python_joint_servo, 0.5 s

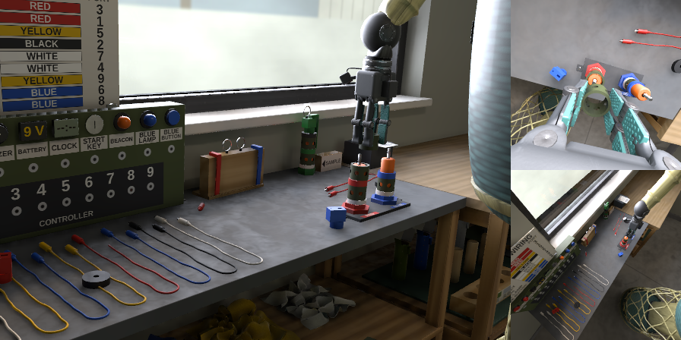R joints 146 47 -5 128 -81 -34 57, 517 -431 189, 0 1 -100, -21 -98 -1, 40. Torso joints 844. Base. Camera 5 784 423, 54 -80 -24, -82 -57 5
arm.servo_j([2.548, 0.819, -0.083, 2.227, -1.420, -0.588, 0.993])
arm.gripper.move(0.040)
torso.move(0.844)
base.move(0.000, 0.000, 0.000)

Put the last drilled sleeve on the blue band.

arm.servo_j([2.689, 0.934, -0.254, 2.129, -1.347, -0.648, 0.726])
arm.gripper.move(0.030)
torso.move(0.843)
